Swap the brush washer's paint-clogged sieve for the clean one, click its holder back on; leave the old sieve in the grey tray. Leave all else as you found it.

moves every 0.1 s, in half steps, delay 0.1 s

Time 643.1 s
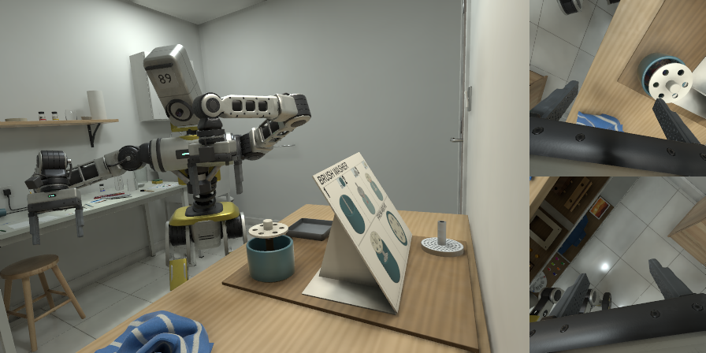C510 R359564431513593465407500463088e305537500 L465541432500600500599500483110e522490475

R592498484487488494497 L500500500500388500500e495476509
R593494488489488494500 L500500500500388500500
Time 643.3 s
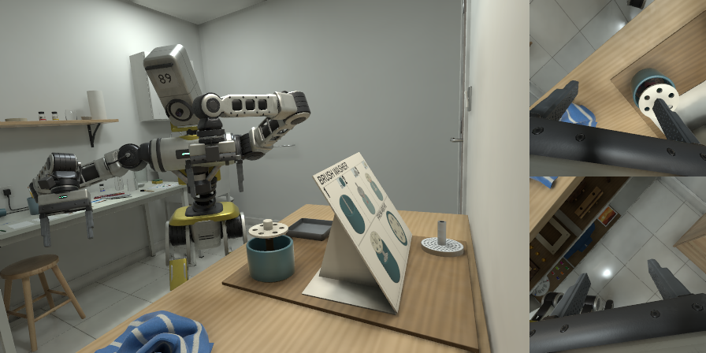C510 R368564429518590461409500459085e307540495 L465541432500600500597500524110e522489476

R592492492491490495500 L500500500500388500500
R590490494493490495500 L500500500500388500500
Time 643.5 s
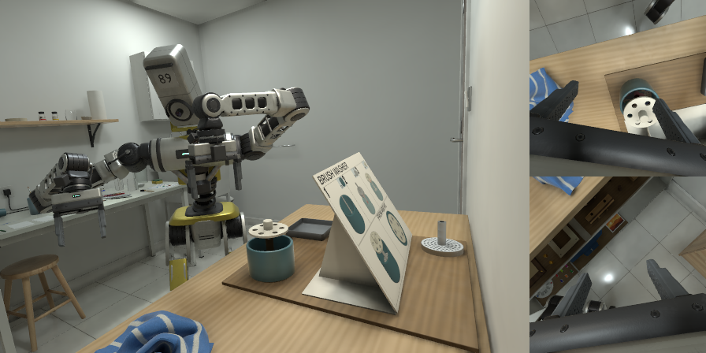C510 R378564427521588458411500455082e312546488 L465541432500600500579500562110e521486477

R590488494493490495495 L500500500500388500500
R590488496493492495500 L500500502501414504500
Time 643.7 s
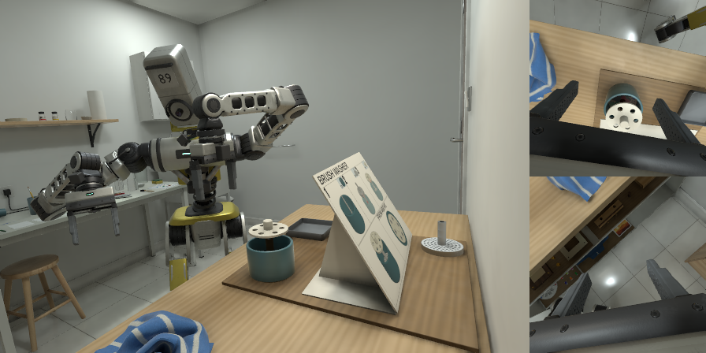C510 R388563427524587456412500452082e319550480 L465541432500600500547500588110e520484478

R591488498493492495500e560510440 L502498502501454508500
R591488498494490497500e562500441 L509498505501478516500
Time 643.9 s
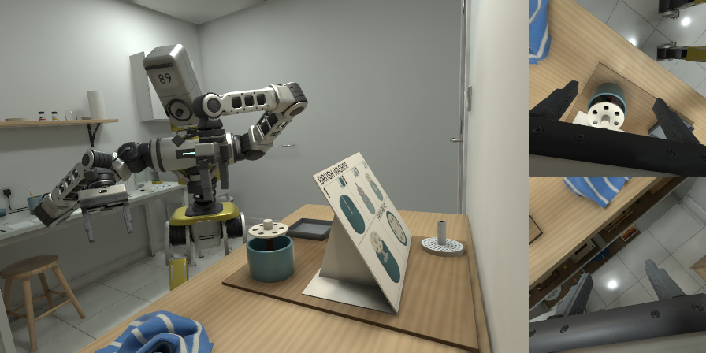C510 R397561426527585455414500449077e326553474 L465541432499600500515500599110e520482479

R589486498494490497496e565506447 L517500511501480522500
R589486498495490495500e564494451 L528506514500478526500
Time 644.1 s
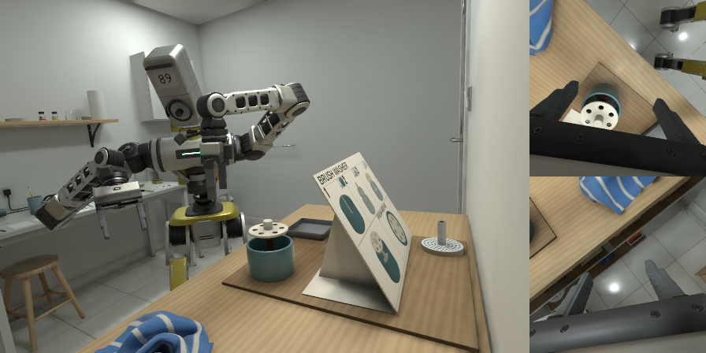C510 R407560426530584454416500446077e332553467 L465541433494600500506500600110e523483480

R589486500495492495500e560486455 L536510516499476530497
R589486500495492495500 L546512517497476530500
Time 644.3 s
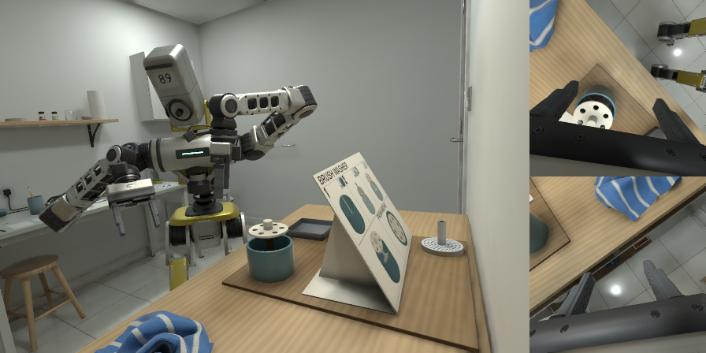C510 R417559425532582453418500443073e340553462 L468541434484599499497501600110e530485484

R591486500495490495495 L552516518497476530500
R589488500496490497500 L558520517496476528500
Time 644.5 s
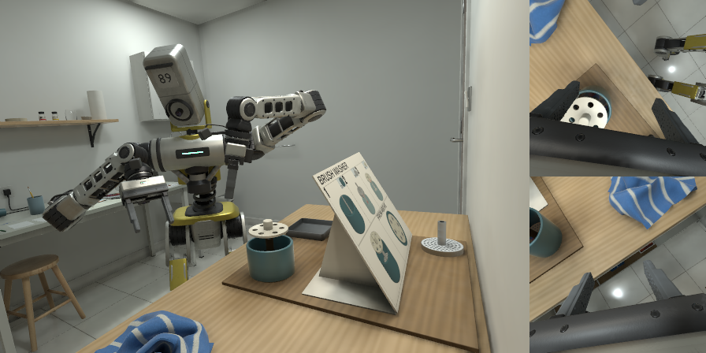C510 R427557425535581452419500441073e347551457 L473542436473596496488501599107e538489490

R589486500496490497500 L562522516494474527500
R589486500495490495500e574496479 L563524514492474527500
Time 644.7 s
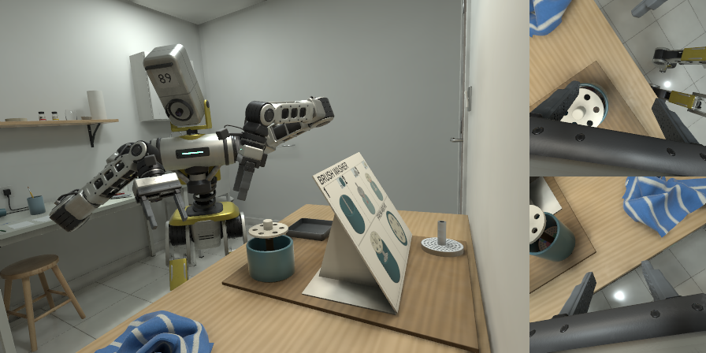C510 R436556425538580453422500438068e355551453 L479544438463593492479500598107e546494497

R591488502495490495495e573496485 L563526514491476529500e547550586
R589488500497490495500e573490487 L563526510490476527500
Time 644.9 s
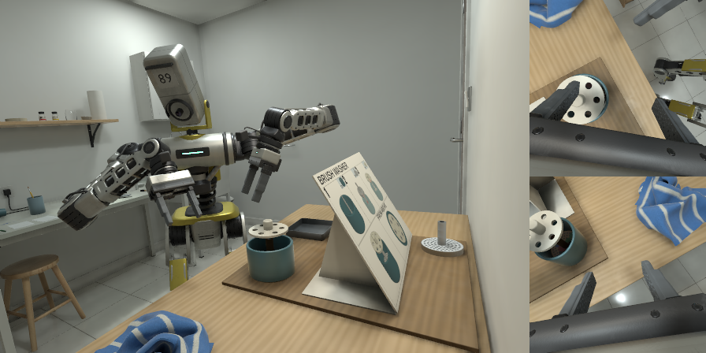C510 R446554425540578453424500435068e363550451 L486547439455588485469501595107e552500507

R589486500497488495497e570486491 L562526508488476526497
R589490502497488495500e568488494 L556528505488476526500
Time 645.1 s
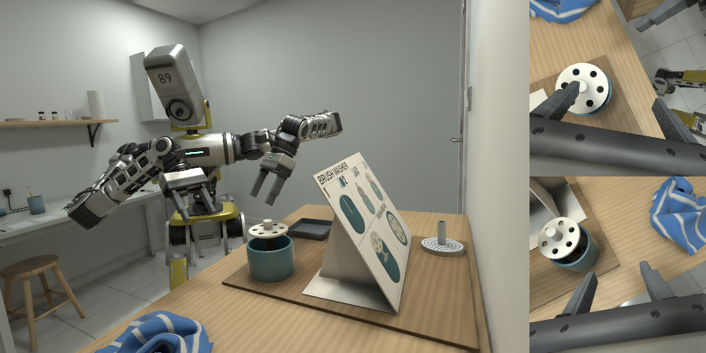C510 R456553425543577453426500432063e371549449 L493550440448582477460500592107e556506516

R591492502497486495497e565486498 L551526500486474526500
R589494502497486495500e562486502 L541526494484474524500
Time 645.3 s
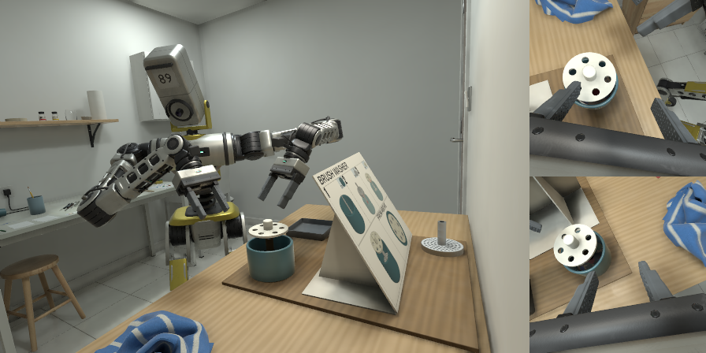C510 R466552425546576454430500429060e378547449 L499553441442575468452500588104e559511525

R587496501497484495496e558486503 L534524491484476524500
R579502502497482495500e550490506 L523520485484476522500
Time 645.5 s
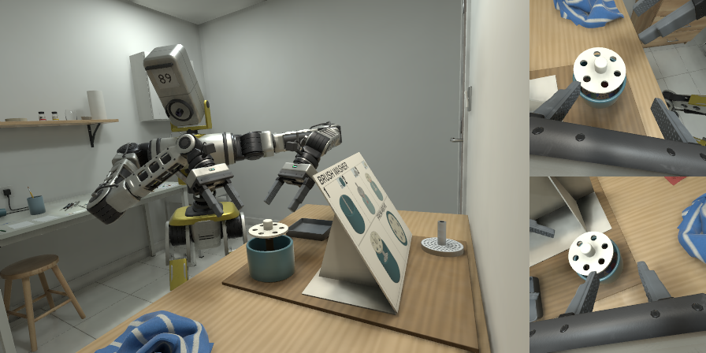C510 R475551425550575456434500425057e385546449 L504556440439568458444500583104e559515532

R570506503497480495497e542492506 L511518481483478520500
R552508502496482497500 L500514484485482516500
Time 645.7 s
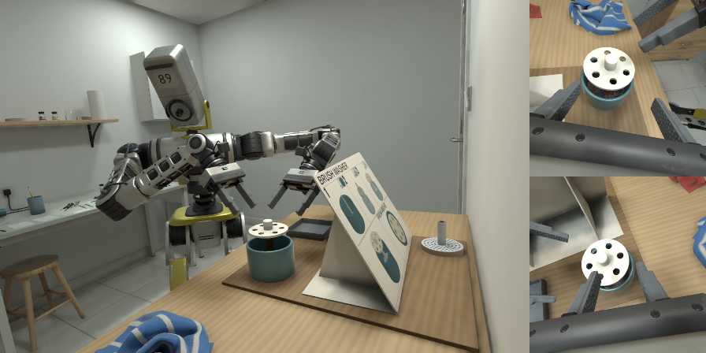C510 R484551426553574459439500421053e391544449 L506558439438560449436500577104e560518536

R530512503498486498500 L498508488488486512500
R512510502500492498500e496496497 L497504491493490507500
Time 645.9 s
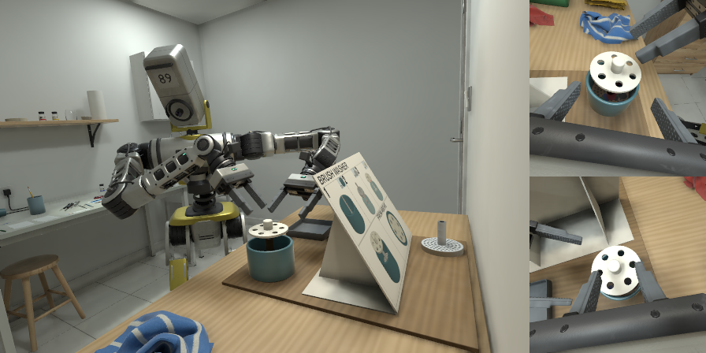C510 R491552426557573462444500417050e394543450 L507560437438553441431500572104e559518538

R502506500500496498500e492498497 L499502496
hold
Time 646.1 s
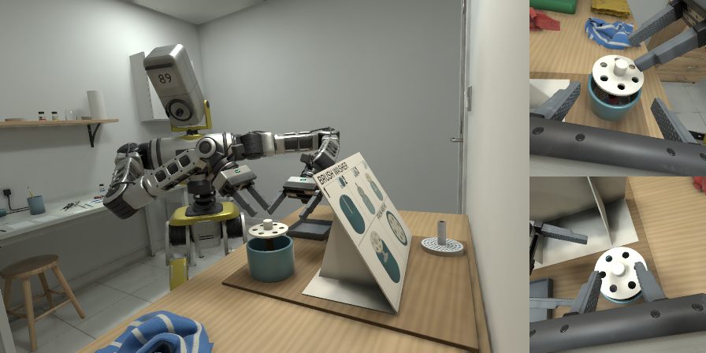C510 R492554426558572464447500415050e394543450 L506560436439549437428500570104e559519539

hold
R500500500 L496500497
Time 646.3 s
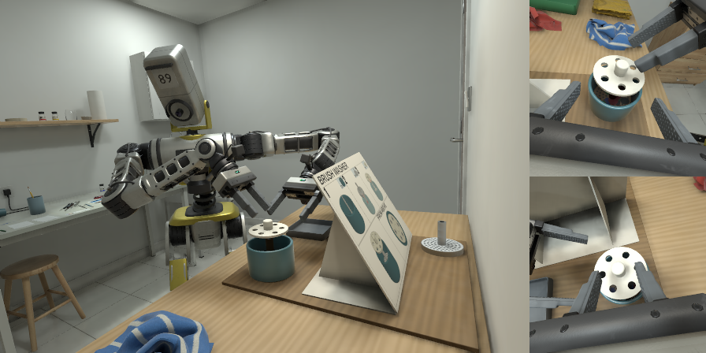C510 R492554426559572464448500415050e394543450 L506560436440549437428500569104e559519539

R502506498 L489508490
R507514497500500500497 L482520483
